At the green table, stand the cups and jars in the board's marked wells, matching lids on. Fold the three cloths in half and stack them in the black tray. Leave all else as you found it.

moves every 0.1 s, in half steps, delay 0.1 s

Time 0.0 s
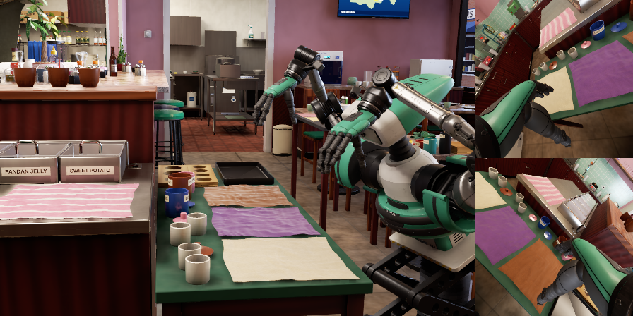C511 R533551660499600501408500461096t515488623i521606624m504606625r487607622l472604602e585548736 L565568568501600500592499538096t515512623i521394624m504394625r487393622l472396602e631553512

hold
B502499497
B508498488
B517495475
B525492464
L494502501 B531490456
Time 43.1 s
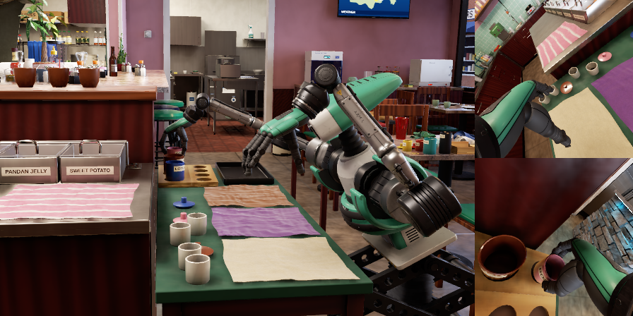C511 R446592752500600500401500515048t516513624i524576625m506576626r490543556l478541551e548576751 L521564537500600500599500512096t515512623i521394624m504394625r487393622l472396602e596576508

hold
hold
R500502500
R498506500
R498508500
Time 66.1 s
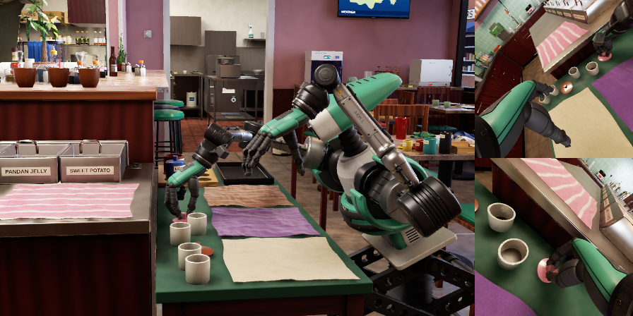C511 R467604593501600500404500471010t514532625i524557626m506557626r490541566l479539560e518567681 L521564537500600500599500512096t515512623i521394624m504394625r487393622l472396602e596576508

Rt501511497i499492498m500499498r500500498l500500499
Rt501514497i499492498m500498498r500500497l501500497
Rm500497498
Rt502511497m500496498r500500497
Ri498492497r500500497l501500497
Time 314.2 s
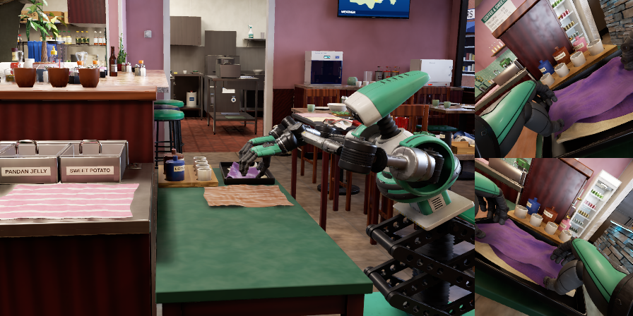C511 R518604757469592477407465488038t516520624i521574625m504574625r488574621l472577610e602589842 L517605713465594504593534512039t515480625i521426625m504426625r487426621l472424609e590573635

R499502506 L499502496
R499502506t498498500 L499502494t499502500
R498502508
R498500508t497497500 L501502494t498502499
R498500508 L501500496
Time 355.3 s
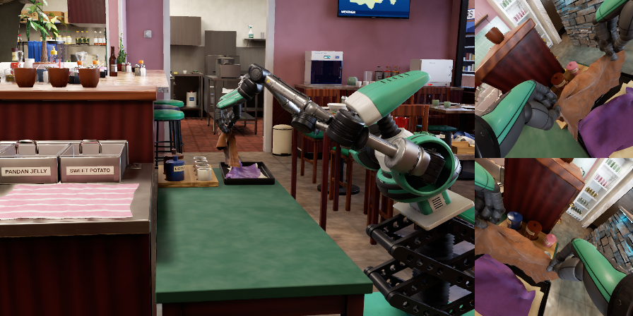C511 R496564758496599489400495494000t511554621i520543623m503564625r488549621l473550609e576567810 L495567714496600507597506476000t522454618i521438623m506458623r487453621l472451609e586557665

R493504521 L493506521
R497502514 L497504514
hold
hold
hold
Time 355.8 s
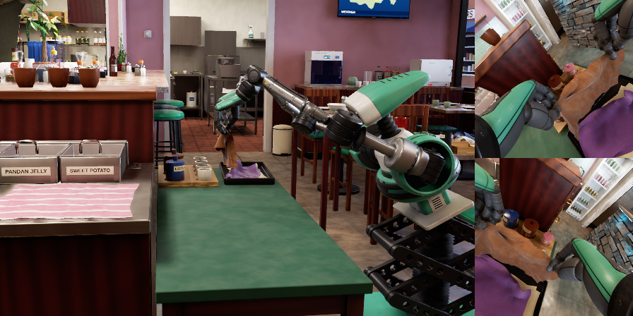C511 R495565761496599489400495494000t511554621i520543623m503564625r488549621l473550609e577568811 L494568717496600507597505475000t522454618i521438623m506458623r487453621l472451609e586557669

hold
hold
hold
L502498500
hold
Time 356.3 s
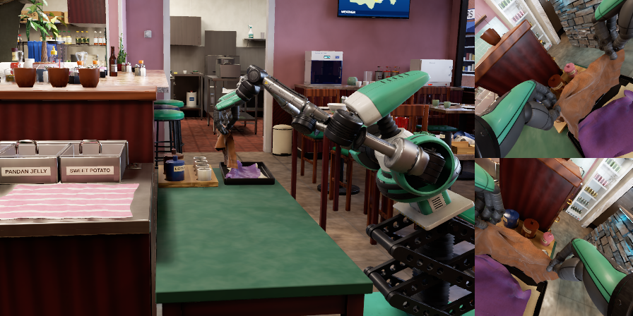C511 R495565761496599489400495494000t511554621i520543623m503564625r488549621l473550609e577568811 L494568717496600507597505475000t522454618i521438623m506458623r487453621l472451609e586557669

hold
hold
hold
R502500499 L498506501500502500500
R504500499 L495514503500504500500
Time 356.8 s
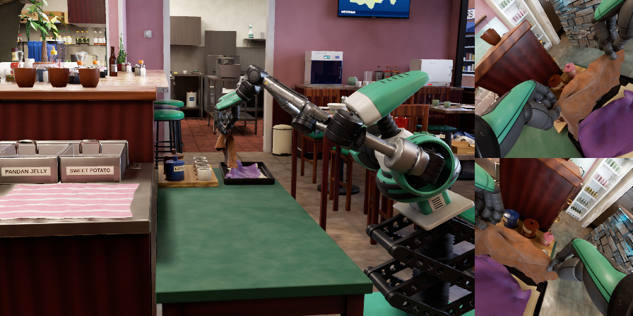C511 R495565761496599489400495494000t511554621i520543623m503564625r488549621l473550609e577568811 L494568717496600507597506475000t522454618i521438623m506458623r487453621l472451609e586557669

R506502499 L493518503
R508502500 L493518503500502500500
R509500498 L493518503500504500500
R508500500 L495516503
R510502500 L504510501e498502483
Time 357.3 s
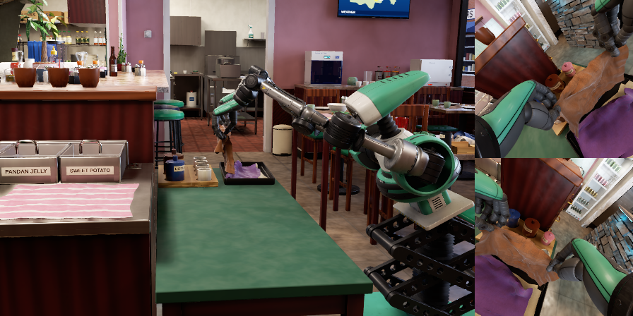C511 R497565761496599489400495494000t511554621i520543623m503564625r488549621l473550609e577568812 L492573718497600508596505472000t522454618i521438623m506458623r487453621l472451609e585559669

R514502501 L516504502e499500467
R518500502 L524500501e502500466
R520504503 L524504501e501502467
R518504504 L522502501
R518502502 L522500503
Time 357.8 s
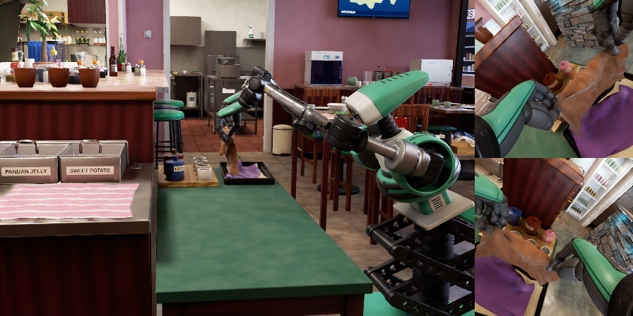C511 R500566761496599489400495494000t511554621i520543623m503564625r488549621l473550609e578569815 L496574718497600508596505472000t522454618i521438623m506458623r487453621l472451609e585560663

R518502500 L524500501
R516504502 L524502501
R518506502 L526504502
R522508503 L526504504
R524506503 L528504504500498500500
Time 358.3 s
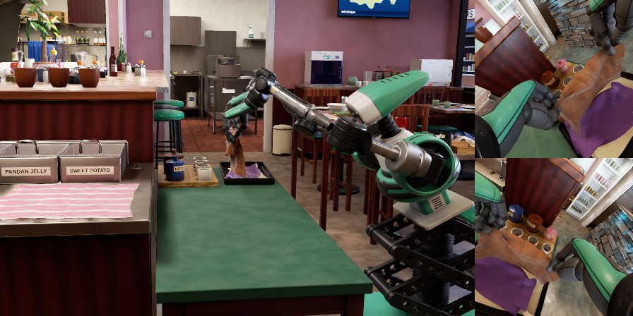C511 R505568762496599489400495494000t511554621i520543623m503564625r488549621l473550609e580571818 L502575719496600508596506472000t522454618i521438623m506458623r487453621l472451609e586561656

R522508503 L528504504
R522508503 L530506503
R522508503 L530506503500498498500
R522508503 L528504502e507496479
R522508503 L528502502500498500500e508492481
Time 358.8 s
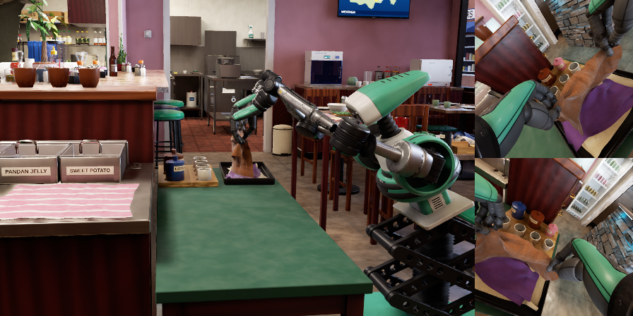C511 R510570763496599489400495494000t511554621i520543623m503564625r488549621l473550609e582573823 L509577720497600508596505473000t522454618i521438623m506458623r487453621l472451609e587561650

R522508503 L528504502500498500500
R520506503 L528502504
R514506501 L518502502
hold
hold
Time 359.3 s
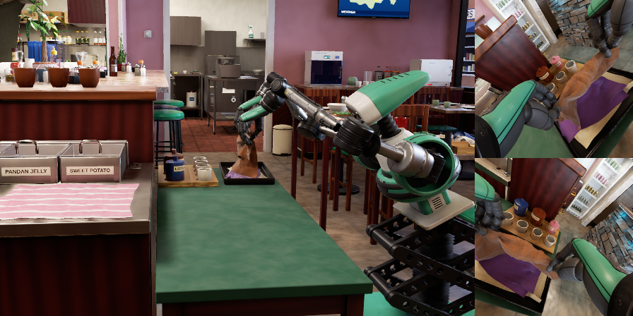C511 R514572763496599489400495494000t511554621i520543623m503564625r488549621l473550609e584575826 L515577720496600508597505474000t522454618i521438623m506458623r487453621l472451609e589561646

R500498500
hold
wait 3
R494498499 L492496498
R488496497 L484494496500502500500
R484496496 L478492497500504500500
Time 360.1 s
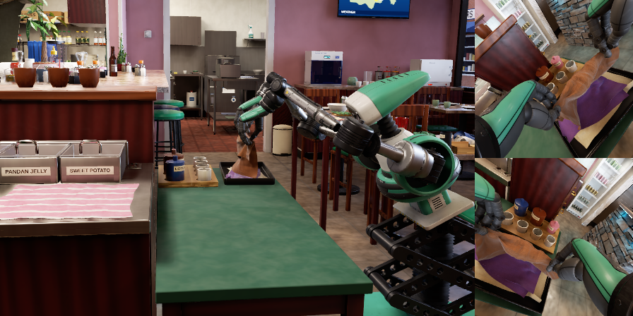C511 R514572763496599489400495494000t511554621i520543623m503564625r488549621l473550609e584574826 L515577720497600508597505474000t522454618i521438623m506458623r487453621l472451609e589561647

R484496496e499490496 L476494497
R484496498e497490493 L478492497500504502500
R486494499 L478492497500504502500
R486494497 L479490495
R486498497 L479496495500504500500
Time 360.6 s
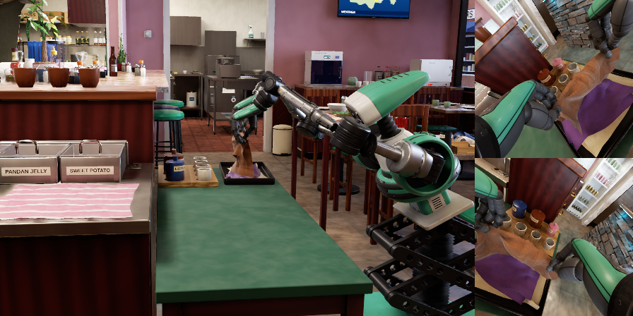C511 R510571763496599489400495494000t511554621i520543623m503564625r488549621l473550609e583573823 L509575719496600507596506471000t522454618i521438623m506458623r487453621l472451609e587560650

R482500496500502502500 L476496497
R481498496 L474498496500504500500
R481498496 L474498498500506500500
R480498497502502500500 L472500496500506500500
R480500497 L472500496500504502500
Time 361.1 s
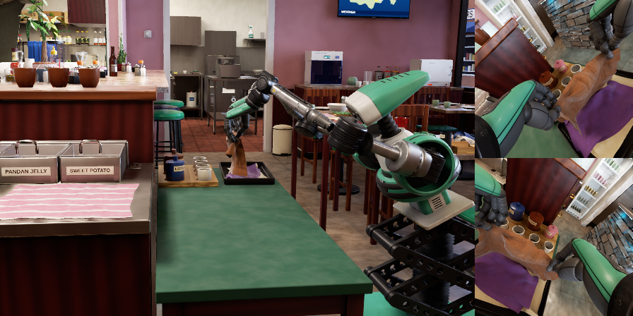C511 R505571762495599489400495495000t511554621i520543623m503564625r488549621l473550609e581572820 L502575718497600508594505468000t522454618i521438623m506458623r487453621l472451609e586561655

R481500496500502500500 L472500496500504502500
R481498496 L472498498500506500500
R481498496500502500500 L472498498500506500500
R481498496500504502500 L472498496
R482500498 L475498494500504502500
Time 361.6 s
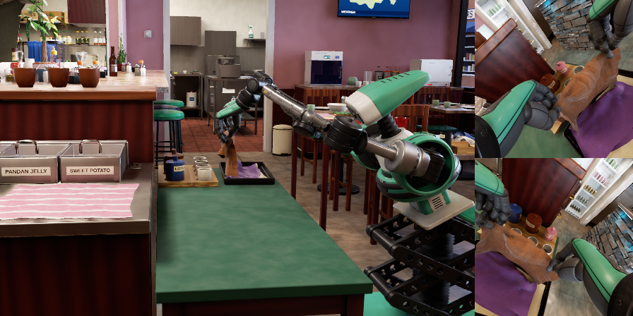C511 R500571761495599490400495496000t511554621i520543623m503564625r488549621l473550609e578571816 L495575718498600508593505463000t522454618i521438623m506458623r487453621l472451609e585561663

R490500498
R496500499 L496498501
hold
hold
L500500500
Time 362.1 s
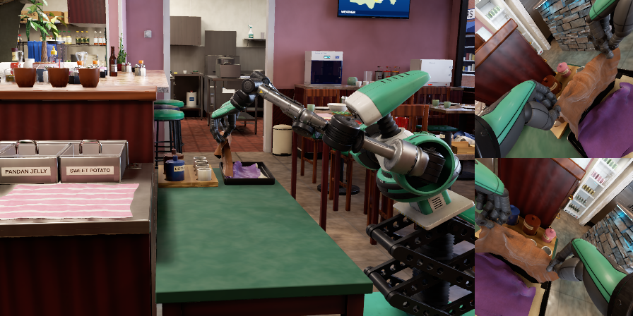C511 R497571760494599489400494498000t511554621i520543623m503564625r488549621l473550609e577571815 L492575717497600508592506461000t522454618i521438623m506458623r487453621l472451609e584561669

hold
hold
hold
hold
hold
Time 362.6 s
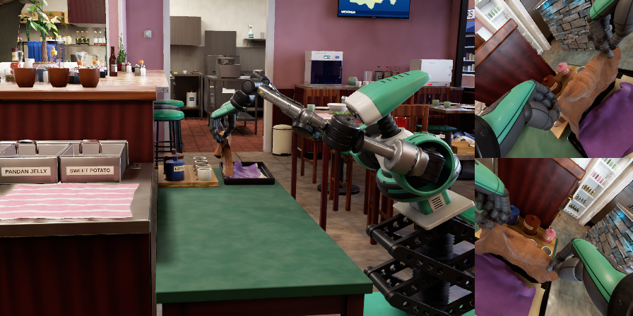C511 R497571760494599489400494498000t511554621i520543623m503564625r488549621l473550609e577571815 L491575717497600508592506462000t522454618i521438623m506458623r487453621l472451609e584561669

hold
R502498500500500498500
hold
hold
hold
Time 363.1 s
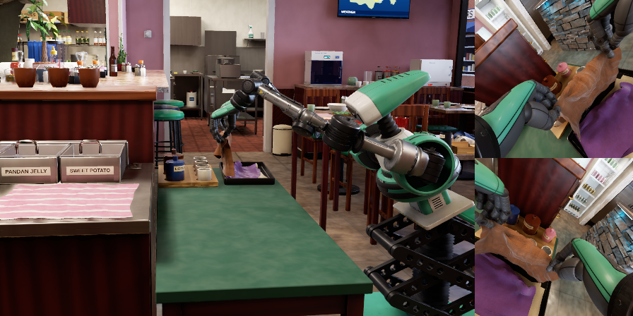C511 R498571760495599490400495498000t511554621i520543623m503564625r488549621l473550609e577571815 L491575717497600508592506462000t522454618i521438623m506458623r487453621l472451609e584561669

hold
hold
hold
hold
hold
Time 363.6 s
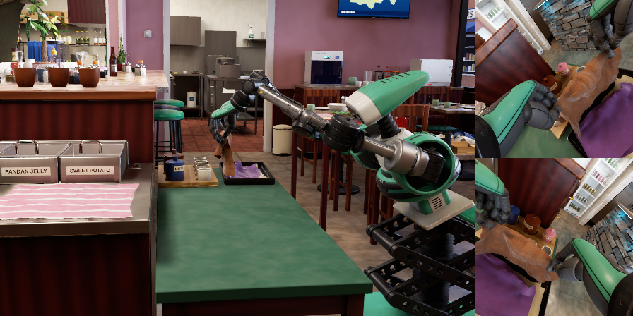C511 R498571760495599490400495498000t511554621i520543623m503564625r488549621l473550609e577571815 L491575717497600508592506462000t522454618i521438623m506458623r487453621l472451609e584561669

hold
hold
hold
R502500500 L504502501
R504502501 L508506502
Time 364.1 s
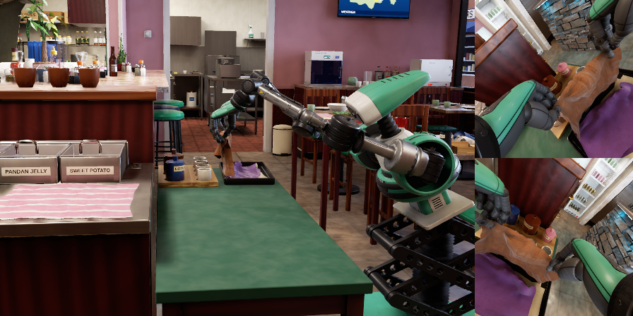C511 R498571760495599490400495498000t511554621i520543623m503564625r488549621l473550609e577571815 L491575717497600508592506462000t522454618i521438623m506458623r487453621l472451609e584561669

R506502501 L508510500
R508502500 L508510500
R508502500 L510510500
R508502502 L512510501
R510502502 L516508502500500498500
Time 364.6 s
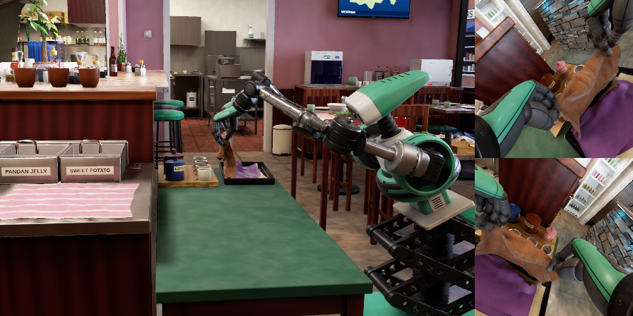C511 R499572760495599490400495498000t511554621i520543623m503564625r488549621l473550609e578572816 L493577717497600508592506462000t522454618i521438623m506458623r487453621l472451609e584563664

R514502501 L520504503
R518502502 L522502503500498500500e504496474
R518500504 L524502503
R518500504 L524504503
R518502502 L524504503
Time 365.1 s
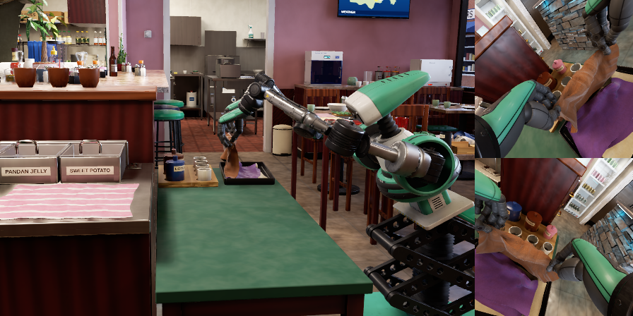C511 R502572761495599489400495498000t511554621i520543623m503564625r488549621l473550609e579573818 L499579718497600508593506462000t522454618i521438623m506458623r487453621l472451609e585563657

R518504502 L524504501500498498500
R520502503 L526502504500496498500
R519502504500498500500 L526502502
R519502504 L526502504500498500500
R518502502 L524504501500498500500
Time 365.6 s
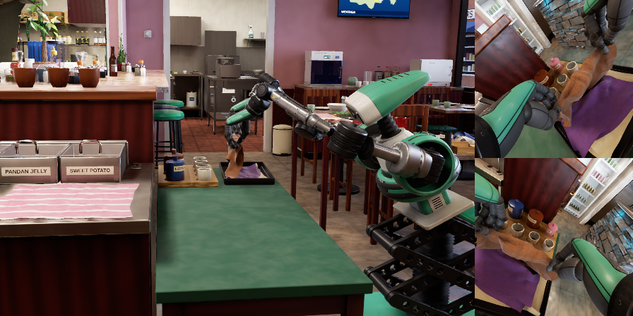C511 R507573762495599489400495497000t511554621i520543623m503564625r488549621l473550609e581574821 L505580719497600508593505464000t522454618i521438623m506458623r487453621l472451609e586564652

R520502503e511500515 L524504503500496500500
R519502504e513498515 L526502504e509494479
R519502504500498500500 L526502504500498500500
R519500504 L526500504500498500500
R520502503 L524504501500496500500
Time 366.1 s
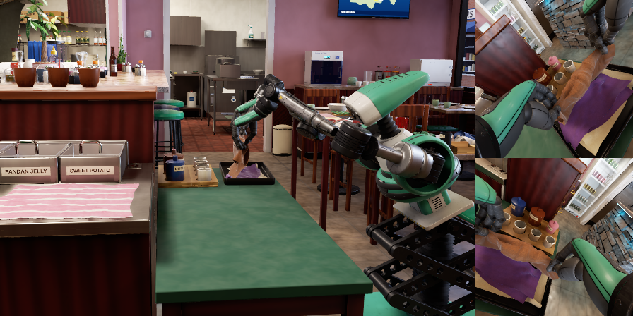C511 R512574763495599489400494496000t511554621i520543623m503564625r488549621l473550609e584574825 L511581719497600508594506467000t522454618i521438623m506458623r487453621l472451609e587563647

R516504502 L522504503
R516504502500498500500 L520502503500498500500
R516502504 L520502503500498498500
R516502504 L520502503500498500500
R516502504 L520504503500498500500
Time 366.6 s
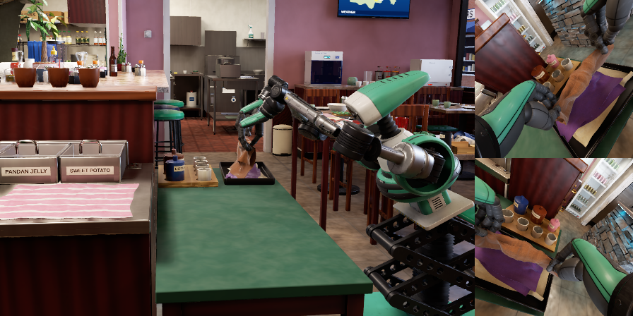C511 R516575763495599489400494495000t511554621i520543623m503564625r488549621l473550609e586575828 L516582720497600508595505469000t522454618i521438623m506458623r487453621l472451609e589564644

R516502502500498498500 L518504502500498500500
R516502502 L518504502500496500500
R514502501 L518504502
R510500502 L512502503
L506500501
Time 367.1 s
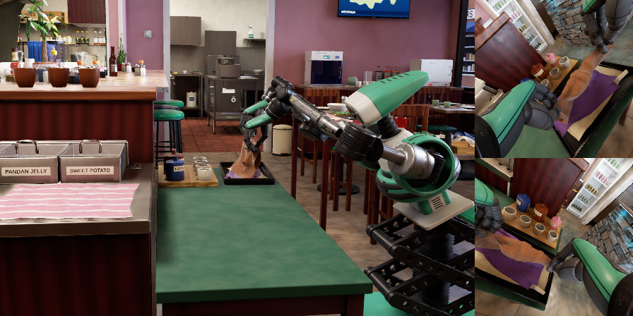C511 R519576764496599489400495494000t511554621i520543623m503564625r488549621l473550609e587576830 L521584721496600507596506471000t522454618i521438623m506458623r487453621l472451609e590564641

R502500500
hold
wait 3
R494500499 L490500498
R486500497 L482500498
R482502496 L476502497
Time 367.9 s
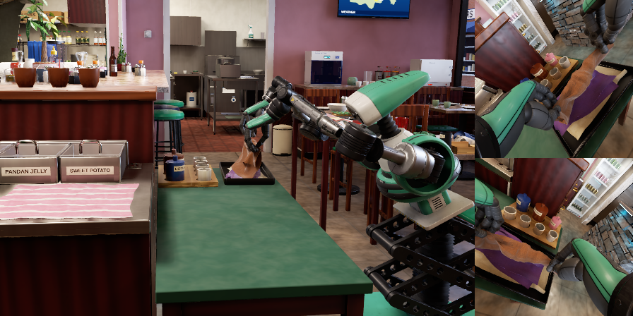C511 R519576764496599489400495494000t511554621i520543623m503564625r488549621l473550609e587576830 L520584721496600507596506471000t522454618i521438623m506458623r487453621l472451609e589564641

R482502496 L478502497
R484500496500502502500 L476502497
R484500496 L476500497
R484502496 L478500497
R484502496 L478500497
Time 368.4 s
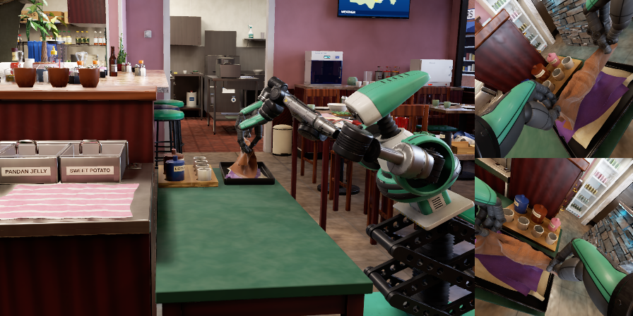C511 R515577763495599489400495495000t511554621i520543623m503564625r488549621l473550609e585576828 L514584720497600507596505471000t522454618i521438623m506458623r487453621l472451609e588565644

R484500496 L478500497
R484500496 L478500497e497494512
R482502498 L478500499
R484502498502502500500 L478500497
R490500498 L486502499
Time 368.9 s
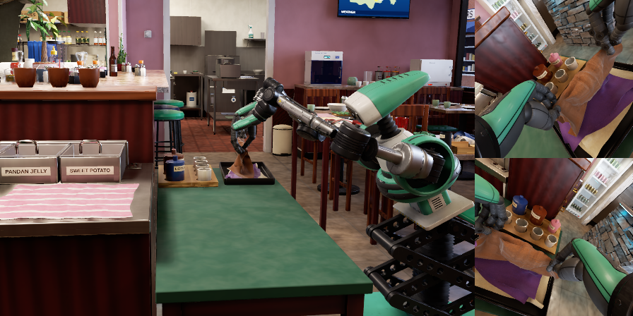C511 R510577762495599489400495495000t511554621i520543623m503564625r488549621l473550609e583576825 L508585719497600507596505471000t522454618i521438623m506458623r487453621l472451609e587564647

hold
hold
hold
hold
R496494499 L494490499500502500500
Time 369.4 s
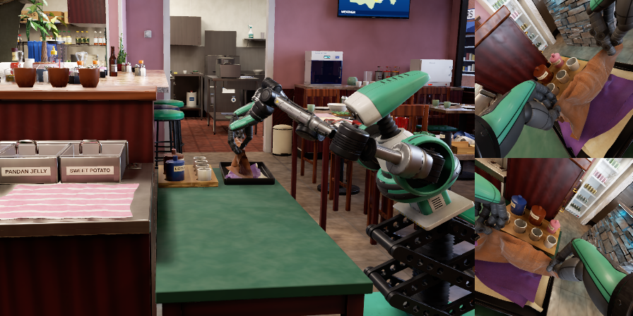C511 R509577762495599490400495496000t511554621i520543623m503564625r488549621l473550609e583576824 L506585719496600507596506471000t522454618i521438623m506458623r487453621l472451609e586565648

R490488498e497488493 L486480497500504500500
R486482499500502500500 L482474498500504500500
R486482499 L482474496500504500500
R486484497 L484476498500504500500
R484486496500502502500 L482478498500506500500
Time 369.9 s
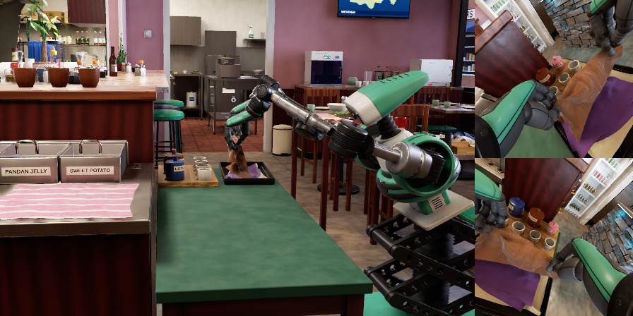C511 R507575762495599490400495497000t511554621i520543623m503564625r488549621l473550609e581574822 L503581719497600508595505469000t522454618i521438623m506458623r487453621l472451609e586563652

R482488496 L478482497
R478492497 L472488496500504502500
R476494497 L470494495
R476496497500502500500 L470496497500502500500
R476496497 L470494495500502500500
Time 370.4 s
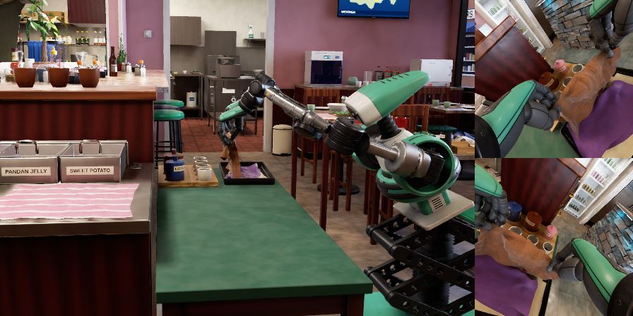C511 R502572761495599490400494498000t511554621i520543623m503564625r488549621l473550609e579572818 L497577718497600507593505465000t522454618i521438623m506458623r487453621l472451609e585562659

R477494495 L470492497
R477494495 L468492495500504502500
R477494495 L470494497
R478494497500502500500 L476496497e515484602
R481494496 L488498499e517486586
